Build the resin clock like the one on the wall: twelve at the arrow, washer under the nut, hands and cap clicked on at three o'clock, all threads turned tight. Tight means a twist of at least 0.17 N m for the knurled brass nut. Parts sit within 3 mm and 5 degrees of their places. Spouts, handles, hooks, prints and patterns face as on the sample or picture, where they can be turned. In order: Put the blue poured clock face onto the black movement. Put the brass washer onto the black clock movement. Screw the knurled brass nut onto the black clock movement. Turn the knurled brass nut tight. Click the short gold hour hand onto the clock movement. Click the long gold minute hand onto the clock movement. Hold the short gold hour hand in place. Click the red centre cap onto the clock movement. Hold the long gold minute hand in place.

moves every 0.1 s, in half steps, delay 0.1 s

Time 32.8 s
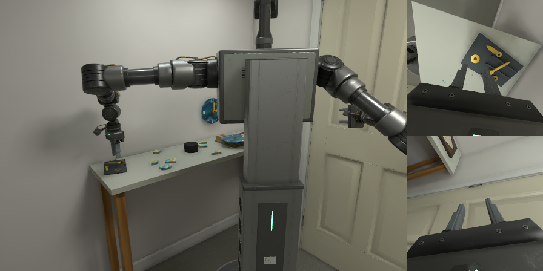C516 R675570582482517597496401517048e669564455 L390610548500600500436500577036e400514495

L500544500
L500544502
L500544500
L500542500
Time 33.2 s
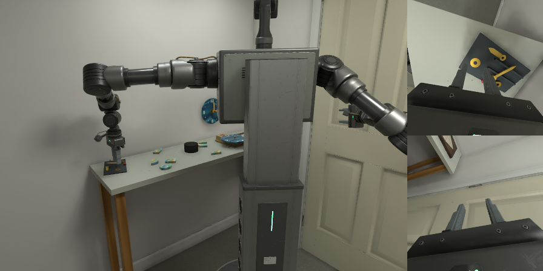C516 R675570582482517597496401517048e669564455 L390618548500600500437500577036e399514499

L500536500
L500528500
L500518500
L500510500
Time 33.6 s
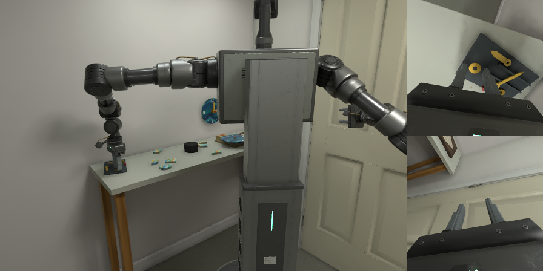C516 R675570582482517597496401517048e669564455 L390625548500600500437500577036e398515504

hold
hold
hold
L502502500500500500497
hold
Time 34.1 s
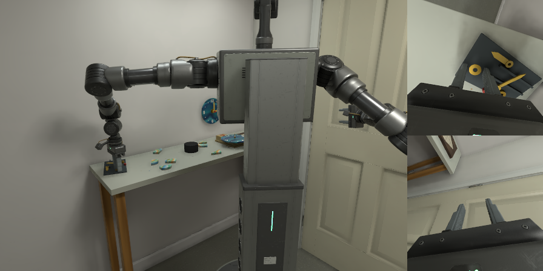C516 R675570582482517597496401517048e669564455 L390626548500600500437500577036e398515504

hold
L502502500500502500496
hold
L500502500500500500497
hold
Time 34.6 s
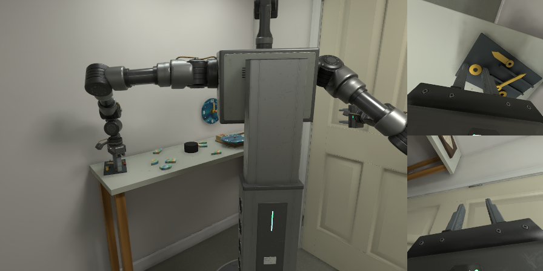C516 R675570582482517597496401517048e669564455 L390626548500600500437500578028e398515504

L500502502500500500497
hold
L500502502500500500497
hold
hold
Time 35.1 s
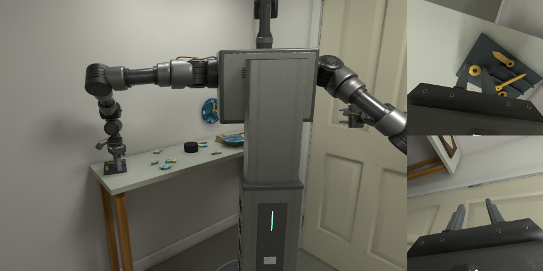C516 R675570582482517597496401517048e669564455 L390626548500600500437500578025e398515505

L498502500500500500496
L498502500500500500509
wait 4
L500482500
L500460500
L504428501
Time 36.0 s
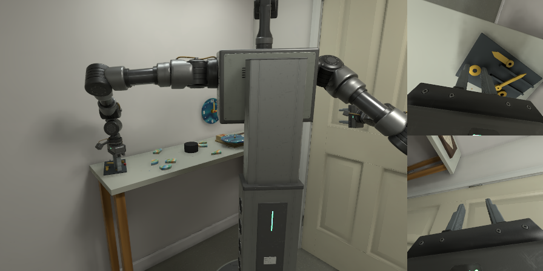C516 R675570582482517597496401517048e669564455 L390626548500600500437500578025e398515504

L511408505
L536408523
L560426540
L583456557
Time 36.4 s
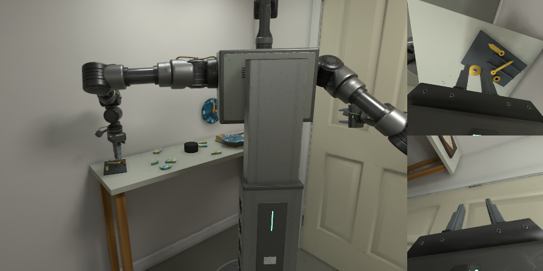C516 R675570582482517597496401517048e669564455 L393609550500600500437500578025e399512497

L593482564
L599494566
L601496566
L602496564
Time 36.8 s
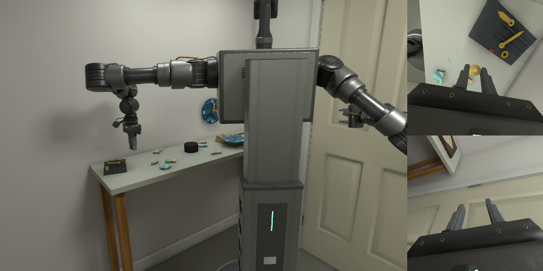C516 R675570582482517597496401517048e669564455 L410603562500600500437500578025e398513508

L600496564
L602496564e510502612
L600498564e520498618
L597496565
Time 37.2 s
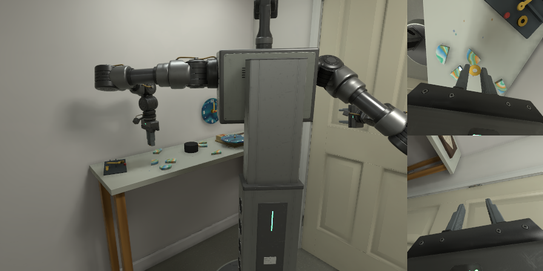C516 R675570582482517597496401517048e669564455 L431603575500600499437500578025e398514529

Re500500500 L600496562e538496621
L602496562e548486623
L600496564e558474623
L600496564e569468620
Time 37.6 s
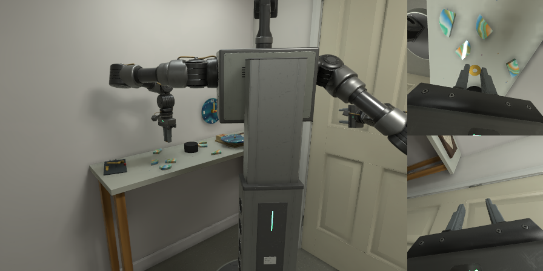C516 R675570582482517597496402517048e669564455 L450602588500600499437500578025e406513555

L600496564e576478611
L600494562e578486600
L600494562
L600496562502500499500
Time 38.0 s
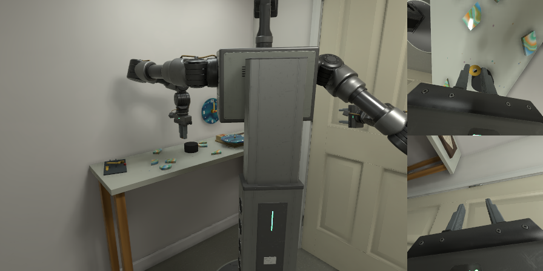C516 R675570582482517597496401517048e669564455 L471601601500600499437500578025e421508578

L600496562
L601496560e592494568
L601496560e604478565
L600496562e609480558
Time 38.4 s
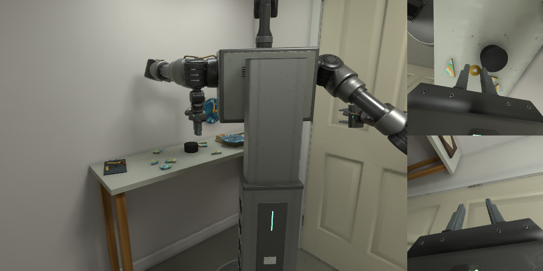C516 R675570582482517597496402517048e669564455 L491601614500600500437500578025e439508594

L600494562e609488550
L601496560
L600496562
L599496559
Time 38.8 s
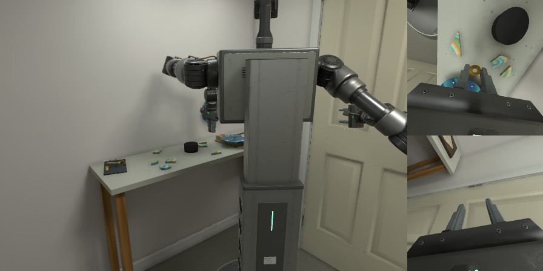C516 R675570582482517597496401517048e669564455 L514600628500600500437500578025e466505606

L599496559
L599496557
L593498556e615504508
L581502549e607502502
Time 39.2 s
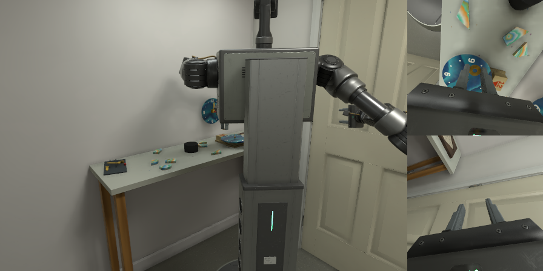C516 R675570582482517597496402517048e669564455 L531599638500600500437500578025e483507610

L565506539e589508497
Re498496501 L539512524e559516496
L518522511
L501518504
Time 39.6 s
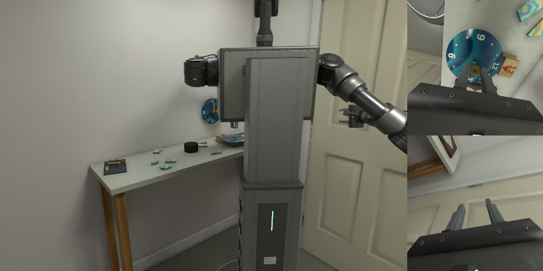C516 R675570582482517597496401517048e669563455 L545600647500600500437500578025e502508610

L500504502
hold
hold
hold
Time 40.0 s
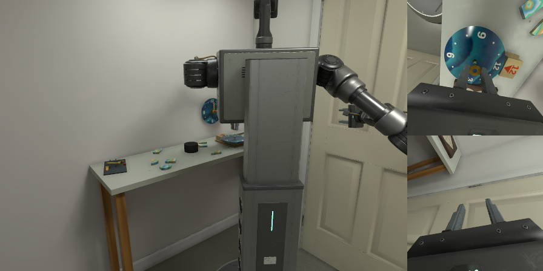C516 R675570582482517597496401517048e669564455 L545603647500600500437500578025e503510609

L500502500
L500506500
L500510500
L500512500
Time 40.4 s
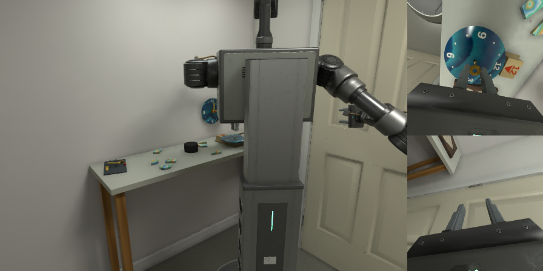C516 R675570582482517597496401517048e669564455 L545603647500600500437500578025e503510609

L500512500
L500512500
L498512500
L498512500
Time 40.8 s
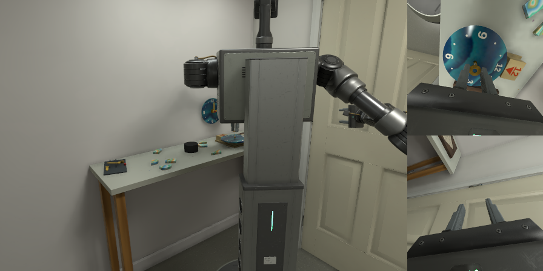C516 R675570582482517597496401517048e669564455 L546606647500600500437500578025e503512609

L500512500
L500512500
L500512500
L500512500
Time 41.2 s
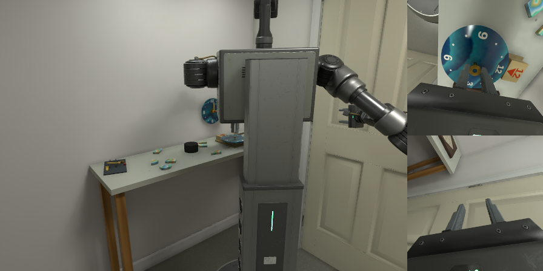C516 R675570582482517597496401517048e669564455 L545608647500600500437500578025e504514609

L500512500
L500510500
L500510500
L500512500
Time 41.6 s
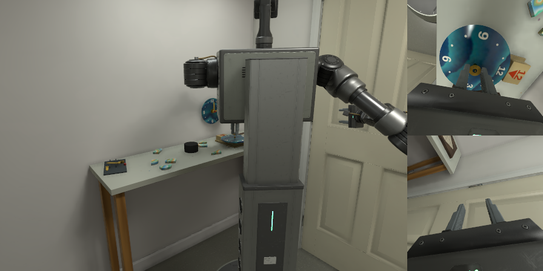C516 R675570582482517597496401517048e669564455 L545611647500600500437500578025e504516609

L498512500
L498512500
L500510500
hold
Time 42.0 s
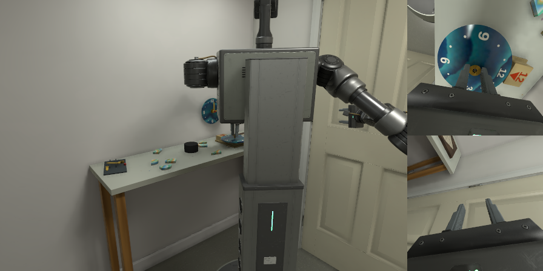C516 R675570582482517597496401517048e669564455 L545613647500600500437500578025e504517609

L500502500
L498502500
L498506500
L500510500
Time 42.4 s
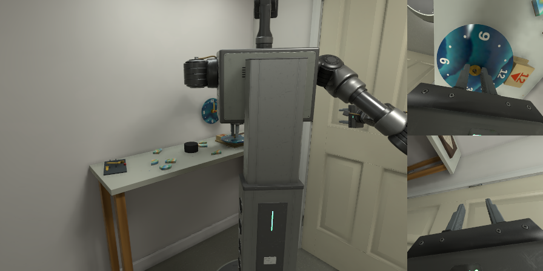C516 R675570582482517597496401517048e669564455 L545614647500600500437500578025e505518609

L500512500
L500510500
L500506500
L500504498
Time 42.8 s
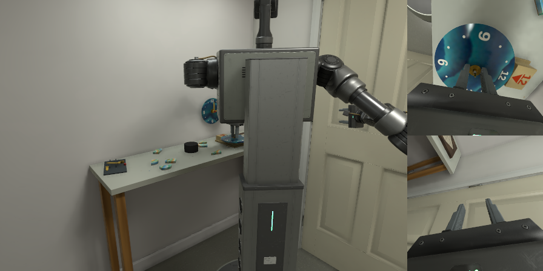C516 R675570582482517597496401517048e669564455 L545616647500600500437500578025e505520609

hold
L500502500
L500502500
hold
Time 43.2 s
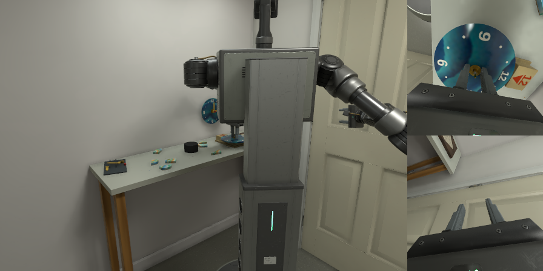C516 R675570582482517597496401517048e669564455 L545616647500600500437500578025e505520609

hold
L500500500500500500511
hold
hold
hold
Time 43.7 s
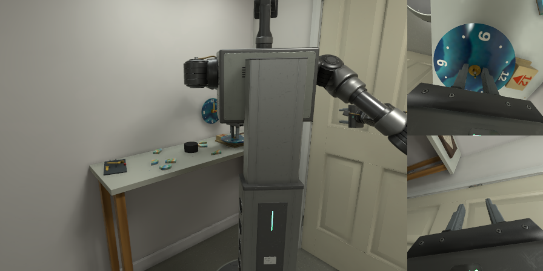C516 R675570582482517597496401517048e669564455 L545617647500600500437500578036e506520609

hold
hold
L500480500
L494460499
L474442489500498500500
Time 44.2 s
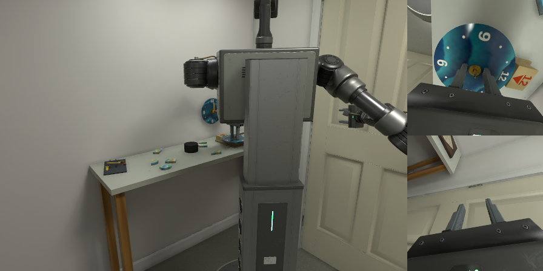C516 R675570582482517597496401517048e669564455 L546616647500600500437500578036e505520609

L448442477e423446510
L420458464500496500500
L402480455
L395494451498496500500
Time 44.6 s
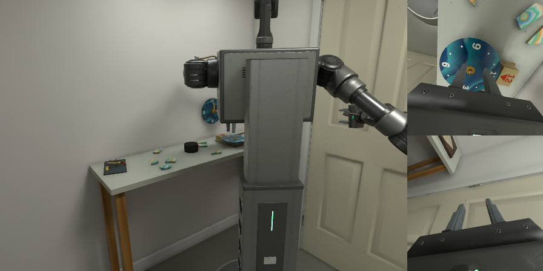C516 R675570582482517597496401517048e669564455 L537605643500600501436499577036e491510610

L393498451498496500500
L393500451498496500500
L393500451498496500500e390490469
L393500451e394486464
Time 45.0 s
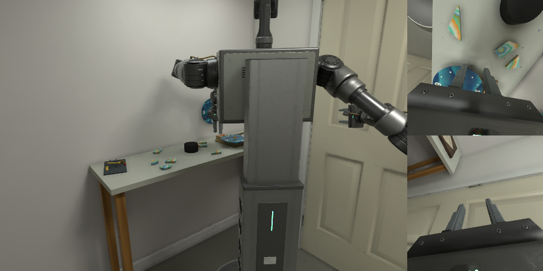C516 R675570582482517597496401517048e669564455 L515604633500600500434500575036e467509607

L395500451500496500500
L393502449500496502500
L395500451500496502500
L395500451
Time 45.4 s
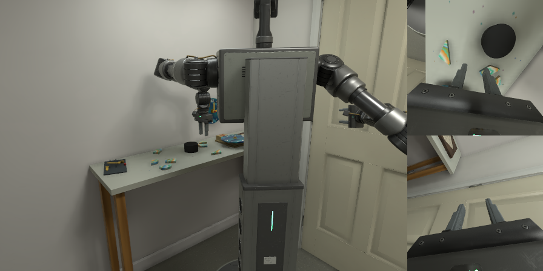C516 R675570582482517597496401517048e669564455 L494604623500600501432500573036e446507598

L393500451498496500500
L393500451498496500500e415492428
L393500451500496500500
L394500453500496500500
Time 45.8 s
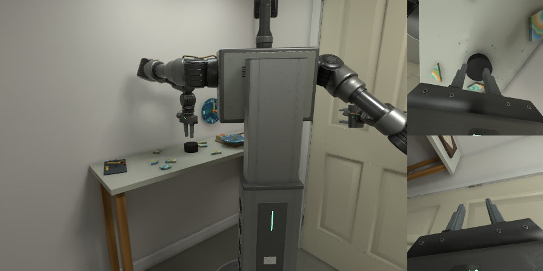C516 R675570582482517597496401517048e669564455 L472604613500600500430500572036e427507584

L395500451500496500500
L393500451500496502500
L393500451500496502500
L395500451
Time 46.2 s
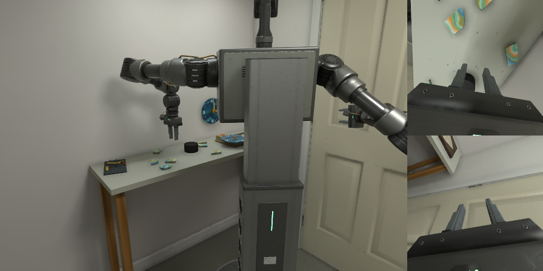C516 R675570582482517597496401517048e669564455 L451604603500600500428500570036e412507566

L395500451500496500500
L393500451500496500500
L393500451500496500500
L395500451500496502500
